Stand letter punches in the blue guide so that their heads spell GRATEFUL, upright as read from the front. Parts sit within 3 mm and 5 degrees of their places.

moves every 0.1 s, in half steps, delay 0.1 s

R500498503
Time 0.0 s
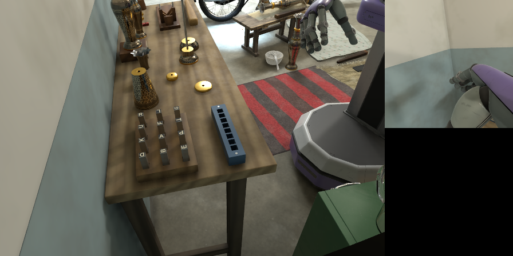C544 R575576393526561425416476451093t515490622i521603619m504605623r487605619l472601598e604558459

Rm500499500
Ri498500500m500485501r500493502l500498501
R501498502i496500500m500461494r500464501l501481507
Ri495500500m501442477r501442485l504457503
Rm502449466r503439464l509440482
Rm502470470r504461462l509451468
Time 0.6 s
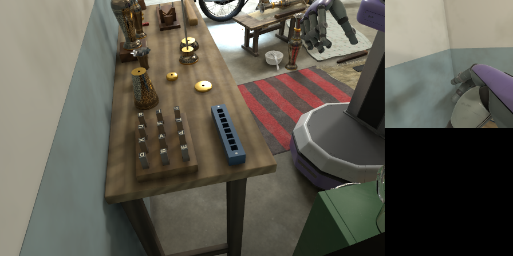C544 R575576393526561425416476451071t515490622i517603619m505548604r488548607l475559602e605558459

Rr503484472l507474470
Rm501497493r501497489l503492483
Rr500499495l502498496
Rr500499497l501500498 B503498500
B509492500
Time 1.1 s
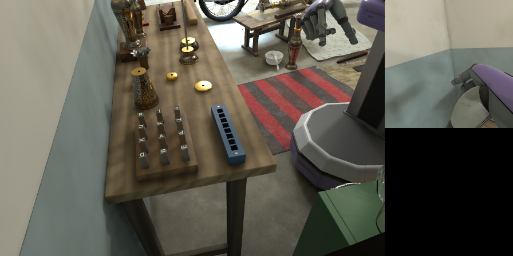C544 R575576393526561425416476451065t515490622i516603619m506537587r491532580l482532572e604558459

B518484500
B527476500
B534470500
B540464500
B545461500
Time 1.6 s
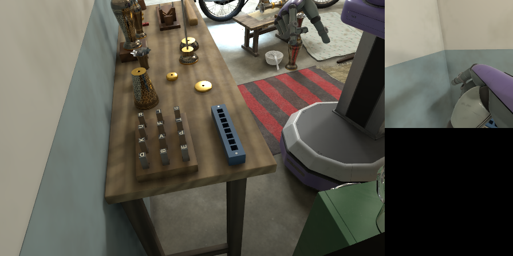C544 R555576398526561425416476451065t515490622i516603619m507537587r491532579l482532571e584558465

B548458500
B548458500
B546459501
B544461501
B539465500
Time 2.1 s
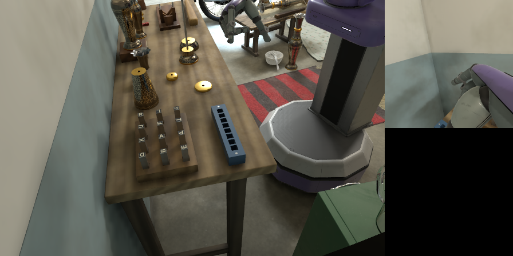C544 R522576406526561425416476451065t515490622i516603619m506537587r491532579l482532571e551558473

B533471500
B526477500
B518485500
B508493500
hold
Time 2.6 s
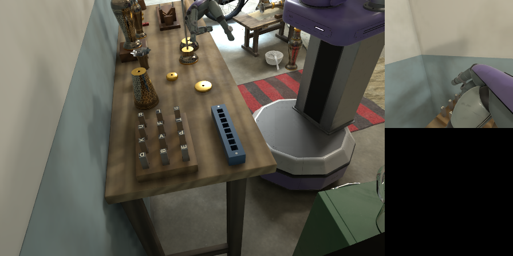C544 R505576411526561425416476451065t515490622i516603619m507537587r491532579l482532571e535558477

hold
hold
hold
hold
hold
R497502500504498505500t500503500i499498501
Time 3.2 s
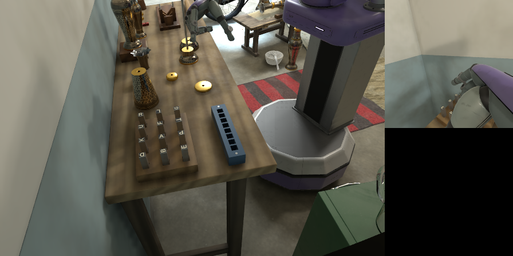C544 R506576410526561425416476451065t515490622i516603619m507537587r491532579l482532571e535558477

R495510497508494512500t500506500i499495502
R489520491515488521500t500509500i499492502
R484530485522482531500t500510500i500491503
R476540481529476541500t500511500i500490502
R469546479536470548500t500511500i500492502
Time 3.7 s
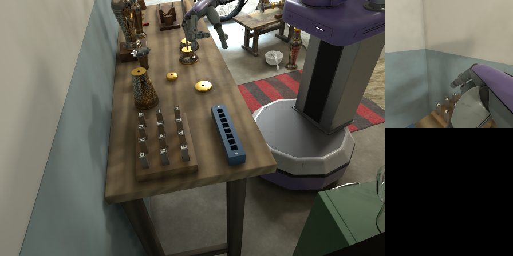C544 R503582408520575438428468438050t515500622i515594621m506537587r491532579l482532571e530558471

R465550480538464554500t500511500i500491501
R463550482538462554500t500508500i500492501
R460548481540460553500t500506500i500490501
R459546483539458551500t500505500i500490500
R460542484537456550500t500505500i500489500
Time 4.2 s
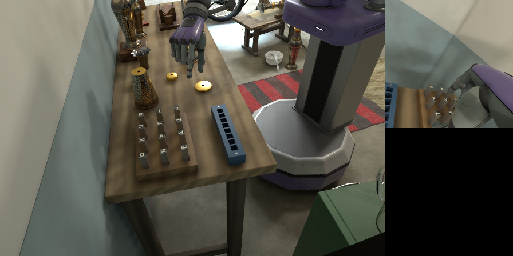C544 R491597403492596473472472408030t515514622i515580623m507537587r491532579l482532571e519560457

R461538486536456545500t500505500
R464530489530462538500t500506500i500494500
R471522491523470530500t500507500
R482512494517480520500t500503500
R489506496510486512500t500508498i501488498m500499499r500499497l501500498
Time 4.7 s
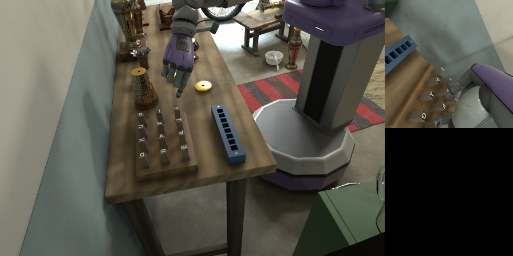C544 R481606400464593492512496401016t515523622i515569623m507537587r491532579l482532571e511561446

Rt500503500i499500500m499500500r500500499l501500500
R498498504t500502500i500502500
Rm500500501l500500501
R500498503
hold
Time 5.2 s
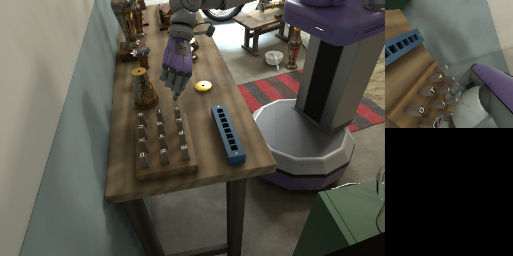C544 R480607400461592493517500401011t515526622i515568623m506536587r491532578l482532570e511561446

hold
R503496503
R501494504
R501496504
hold
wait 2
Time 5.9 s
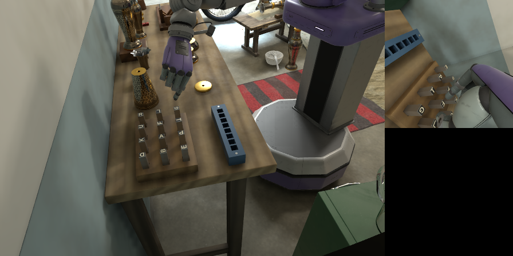C544 R480607400461592493516500401011t515526622i515568623m506536587r491532578l482532570e511561446

R500502503
R498510504
R500522506
R499532508
R499538508
R498536507501500502500
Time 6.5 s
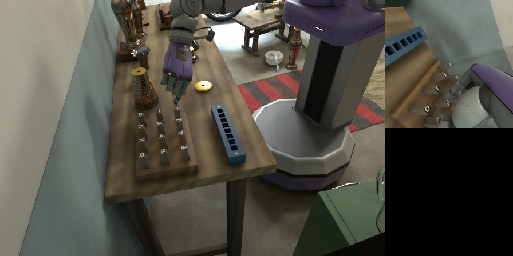C544 R479613401461592493516500401011t515526622i515568623m506536587r491532578l482532570e511567447

R500526506
R501514504
hold
R500500503
hold
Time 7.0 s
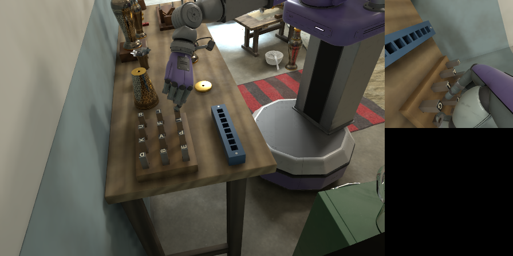C544 R479618402461592494516501401011t515526622i515568623m506536587r491532578l482532570e511571447

hold
R501508502t500502500
R501520502499498498500t500506500i500497500
R500526503
R500524503t500505500i500497500
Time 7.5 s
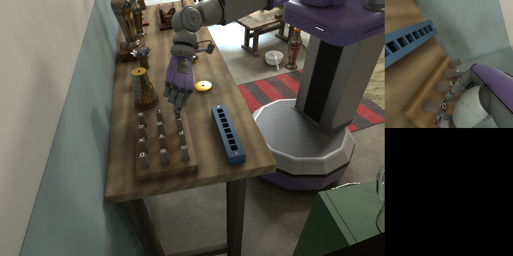C544 R479622401461592493517500402006t515531622i515566623m506536587r491532578l482532570e510574447

R501514502t500504500i500496499
Rt500504500i501495499
Rt500504500i500498500
Rt500500499i500505501
Rt500507497i500498500m500500498r500499498l501500499
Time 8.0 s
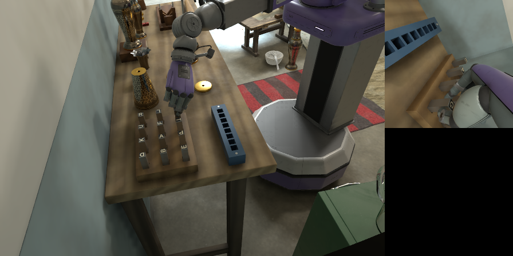C544 R479624401461592493517500402001t515534622i516564623m506536587r491532578l482532570e510576447

Rt502514494i502489497m500498496r500499496l501499496
Rt502519492i503481495m500498496l502499496
Rt502518493m500498496r500499496l502499496
Rm500498496r500499496l502500496
Rm500498496r500499496l501499496
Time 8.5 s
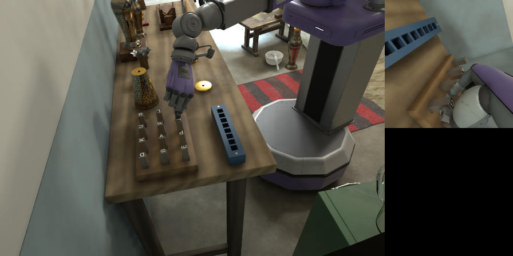C544 R479624401461592493517500402000t515538621i517563622m506534582r491530574l483531565e510576447

R500498503498502501500m500499496r500499496l501499496
Rm500499496r500499496l501499496
R503498503500500500500t502516493m501499496r500499496
Rm501499496r500499496
R500496503m500499496r500499496l500501499
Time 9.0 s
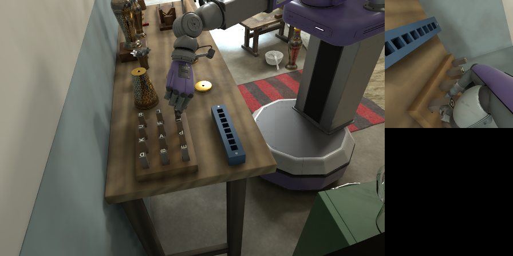C544 R479624402461592493517500401000t515538621i517563622m507532576r492529569l484530559e510576447

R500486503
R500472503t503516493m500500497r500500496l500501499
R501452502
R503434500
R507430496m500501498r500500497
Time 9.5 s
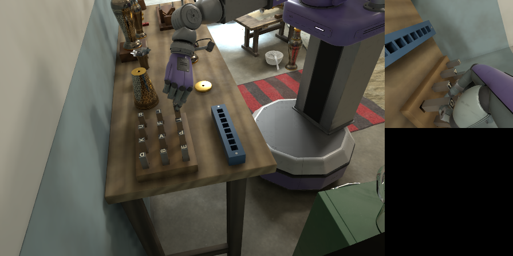C544 R479615401461592493517500401000t516538621i517563622m507532572r492528566l483531557e511568447

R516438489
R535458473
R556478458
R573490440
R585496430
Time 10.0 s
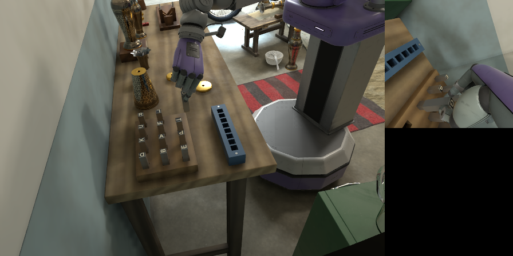C544 R491606391461592494517500401000t516538621i517563622m507533570r492528565l483531557e520560439

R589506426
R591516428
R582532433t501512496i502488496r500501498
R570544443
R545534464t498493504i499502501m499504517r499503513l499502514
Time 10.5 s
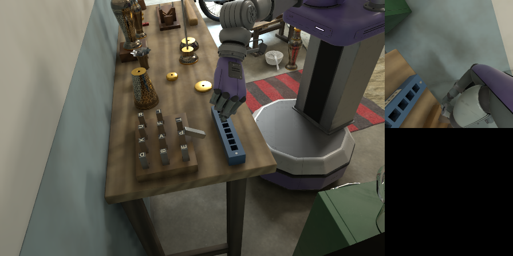C544 R513613372461592494516500401000t517546619i518556621m507533570r492529564l483531557e539566423

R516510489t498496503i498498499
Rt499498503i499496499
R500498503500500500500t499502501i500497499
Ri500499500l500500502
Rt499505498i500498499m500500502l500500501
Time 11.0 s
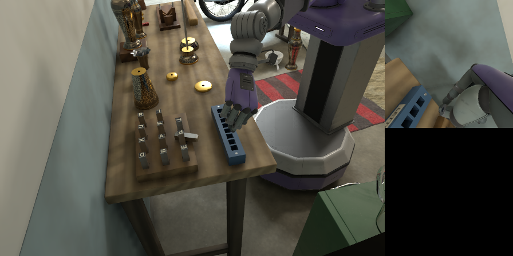C544 R515615370461592494516500401000t516541623i517554621m506536585r491531578l482532570e541568421

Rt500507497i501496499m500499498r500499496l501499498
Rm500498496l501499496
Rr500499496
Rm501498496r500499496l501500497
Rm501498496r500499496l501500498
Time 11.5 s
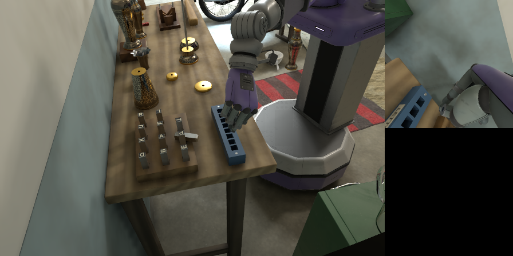C544 R515615370461592494517500401000t516542622i518553620m506536583r491530574l482531566e541568421

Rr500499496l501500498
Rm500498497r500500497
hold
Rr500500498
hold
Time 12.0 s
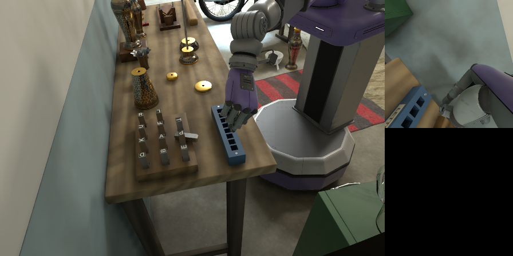C544 R515615370461592494517500401000t516542622i518553620m506535581r492530571l482531563e541568421

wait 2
R491498505500504500500t499505498i500498499r500500499
R479498510498510501500t499499499i499503500m500499500r500500501l500500502
R459496517498520501500t499490500i498511502m500501503r500501503l500501506
R440496522500530503500t499486500i498514502r499502505
R424498525500536503500m500501503r500501503l500501506
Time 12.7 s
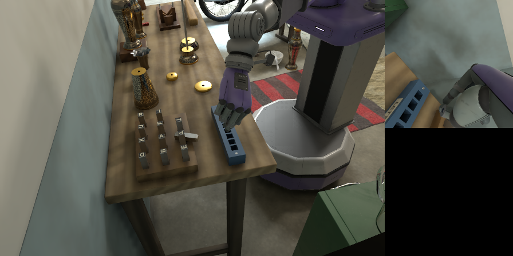C544 R508614373460592498505500400000t516537622i516560622m506535582r492530574l482531566e538568422

R418500528500538503500m500501503r500501503l500501502
R430502526500532503500r500500502l500501502
R450508519500524503500m500500502
R471522512501516502500m500500501
R487532506501508502500
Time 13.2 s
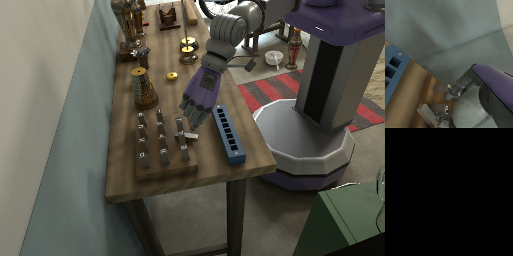C544 R491617379460591509477500403010t515527622i515568622m506536586r492531578l482532570e530570422

R495528504
R500520503
R501508504
hold
R501498502
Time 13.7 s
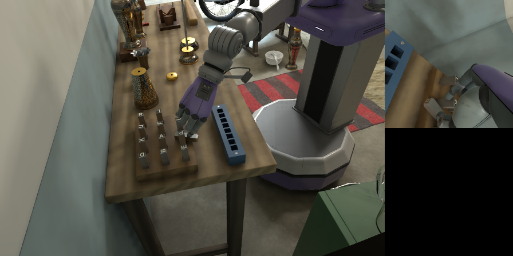C544 R490623379459591511475500403010t515527622i515568622m506536587r491531578l482532570e530575422

hold
hold
R500502503
R500506503
R501508502
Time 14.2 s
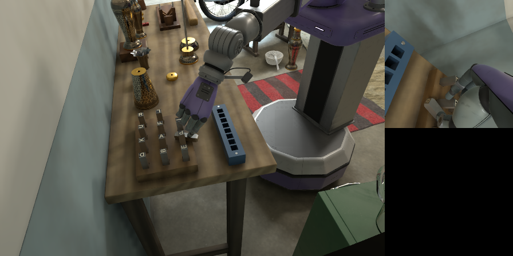C544 R490623379459591511475500403010t515527622i515568622m506536587r491531578l482532570e530575421

R501510502
R501510502
R500508503
R500508503
R500508503
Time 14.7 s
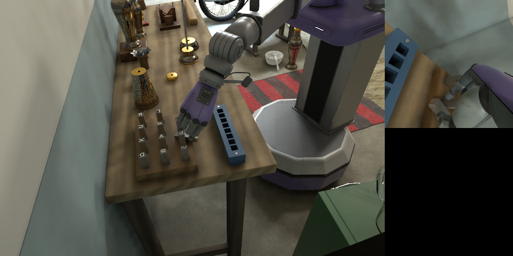C544 R490626379459591511475500403010t515527622i515568622m506536587r491531578l482532570e530578421

R501508502
R501508502
R501508502
R500508503
R500506503
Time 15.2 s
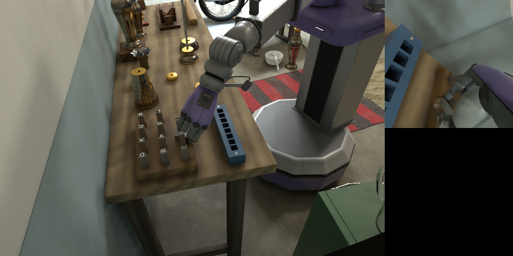C544 R490629379459591511475500403010t515527622i515568622m506536587r491531578l482532570e530581421

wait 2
Ri500502501
Rt500504500i500501500
Rt500505500i500498500
Rt500505500i500495500
Rt500505500i500498500
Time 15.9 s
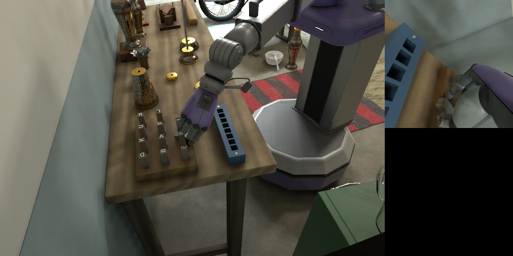C544 R490630379459591511475500403006t515531622i515568623m506536587r491531578l482532570e530581421

Rt500504500i500497500
Rt500504500i501496500
Rt500504500i501495499
Rt500502500i500499500
Rt501505498i501494499m500500499r500500499l501500499
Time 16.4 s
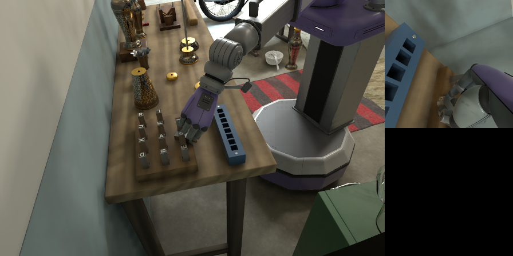C544 R490630379459591511475500403000t515535623i516563622m506536587r491531578l482532570e530581421

Rt501511495i501488497m500498496r500499496l501499496
Rt502515493i503482495l502499496
Ri503484496m500498496r500499496l502499496
Rt502516494m500498496r500499496l502500496
Rm500498496r500499496l501499496
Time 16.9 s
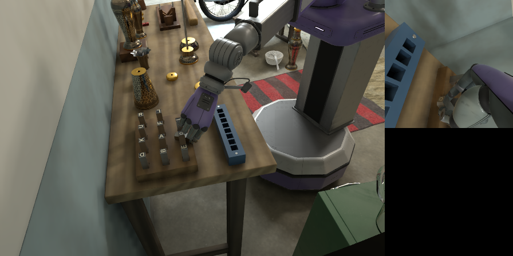C544 R490630379459591511475500403000t515536621i517562622m506534582r492530574l483531566e530581421

Ri501485496m500499496r500499496l501499496
Ri501486496m501499496r500499496l500499496
Rm501499496r500499496
R501490502t503521491i502483495m500499496r500499496l500500497
R501480502t503522490m500499496r500499496
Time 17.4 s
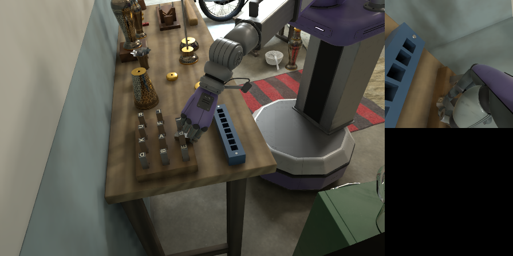C544 R490630379459591511475500403000t515535622i516560622m507532576r492529569l483530559e530581421

R500464503i503482494m500500497r500500496
R500446503m500500497l500501499
R501440504r500500497
R501450504
R503466516t503520491m500501498r500500497l501500500
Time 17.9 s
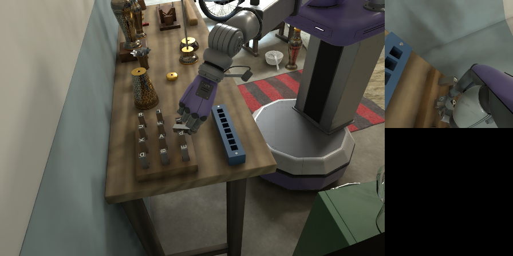C544 R490619379459591511475500403000t515536621i516561622m507532572r492528565l483531557e530571422

R506482532
R511492556
R516496581
R519498599
R521498608
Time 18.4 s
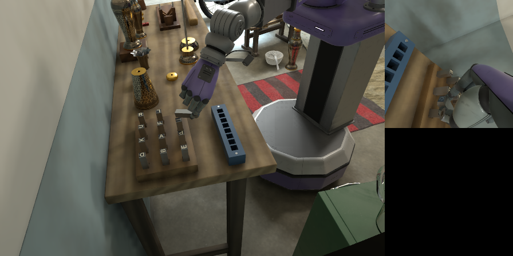C544 R493616393459591510475500403000t515536621i516561622m507533570r492528564l483531556e534569438

R519498599
R516498586
R511498562
R506498534
R502506517
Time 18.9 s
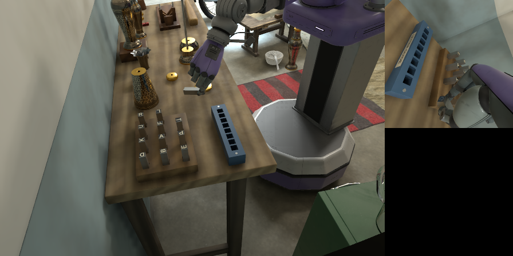C544 R497616415459591510475500403000t515536621i516561622m507533570r492528564l483531556e539569456

R501520507
R500536503
R501552502
R501558502
R501560502
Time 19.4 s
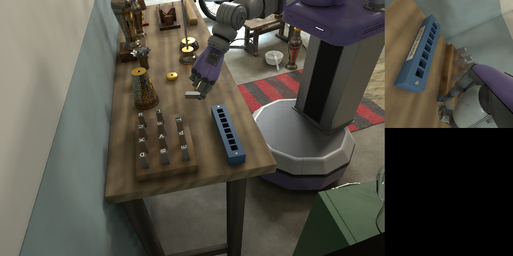C544 R497626416459591511475500403000t516536621i516561622m507533570r492528564l483531556e539579456

R501548502
R501532502
R500514503
R500504503
hold
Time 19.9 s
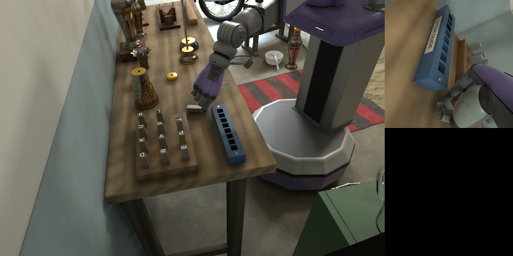C544 R497636416459591511475500403000t516536621i516561622m507533570r492528564l483531556e539585456

hold
hold
R501500502
R503502503
R503504503
R500504503
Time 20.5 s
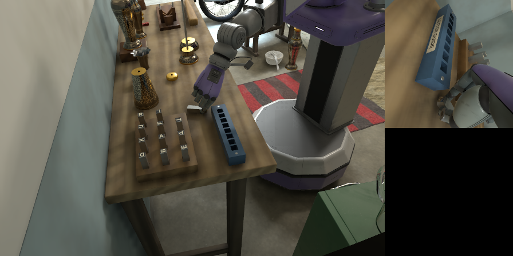C544 R497637416459591511475500403000t515536621i516561622m507533570r492528564l483531556e539586456

hold
hold
Rt503519492
R501500502t501509497i501491498r500500499
Rt500499500i500501500r500499500l500500499
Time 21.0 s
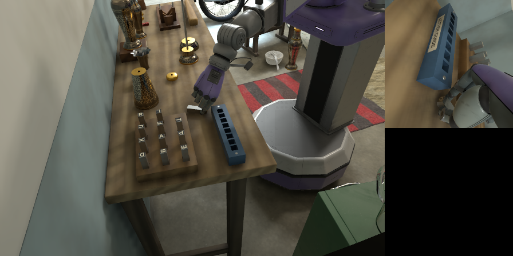C544 R497637417459591511475500403000t515536621i516562622m507533570r492528564l483531556e539587456

Rr499500500l500500499
Rr500501500l500500501
Rt501499500i500501500r500501500l500500501
Rt501498500
Rt501494500i500505500m500500502r500500501l500500502
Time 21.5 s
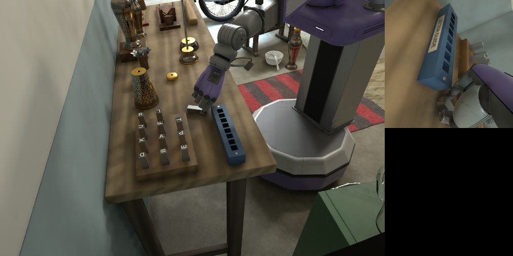C544 R497637416459591511475500403000t515534621i516564622m507533570r492529564l483531556e539587456

Rt500491500i499506500m500500506r499501505l500501505
Rt500490501i499504501m500500509r499501506l500500506
Rt500492501m500502508l500501509
Rt501494501i500498500m500501505r500500506l500500505
R498496501t501496501i500498500m499501503r500500505l500500506
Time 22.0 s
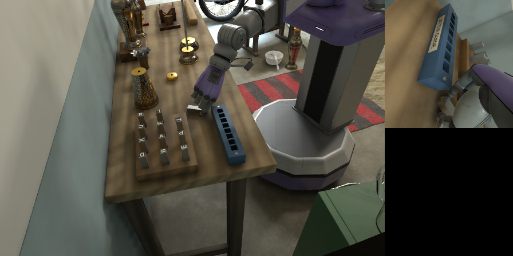C544 R497637416459591511475500403012t514525622i515569623m507534580r492530572l482531564e539587456

R498492501t501498501i500499500m499501503r500501504l500500505
R500486503t501501500m500501503
R500478503t500504500m500501503r500501502
R501470502m500501503l500501502
R501470502m500501503r500501501l500501502
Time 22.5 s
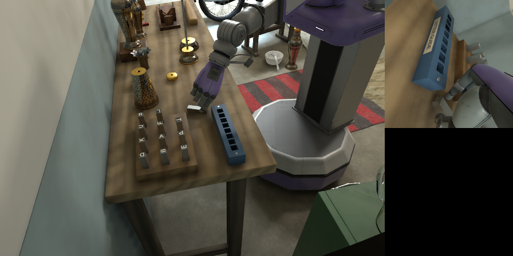C544 R497633416459591511475500403011t515526622i515568623m506535584r492531577l482531569e539583456

R500476503m500501503
R500488503
hold
hold
R493496504497500490500
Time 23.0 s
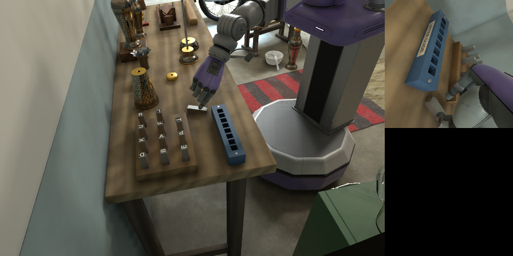C544 R497630416459591511475500403011t515526622i515568623m506536587r492532578l482532570e539581456

R485496505492502475500
R474496509488504455500
R464496513484504438500
R458496512480504430500
R458496512480504433500
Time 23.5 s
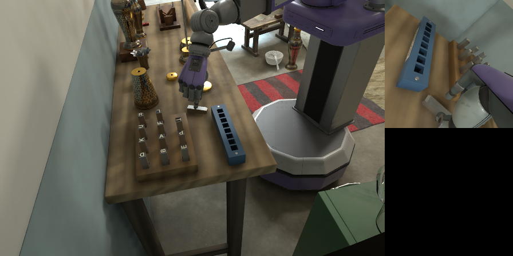C544 R491630418503600499472500404011t515526622i515568623m506536587r492532578l482532570e515578460

R468498512484504451500
R481498508490502467500
R493498504496502483500
hold
hold
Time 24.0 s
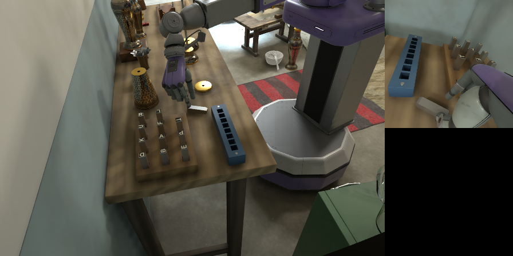C544 R487630419530595491470500405011t515526622i515568623m506536587r492532578l482532570e499581464

hold
R500504503
R500508503
R498510501
R498508501
R500508503
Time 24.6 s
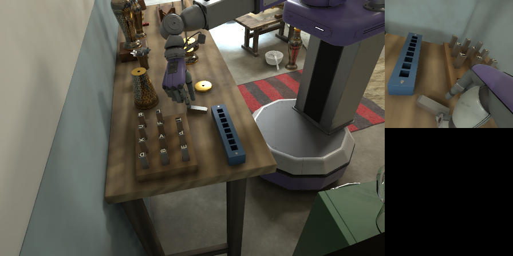C544 R487632419529595491470500405011t515526622i515568623m506536587r492532578l482532570e499583464

R501510502
R501510502
R501508502
R501508502
R501508502
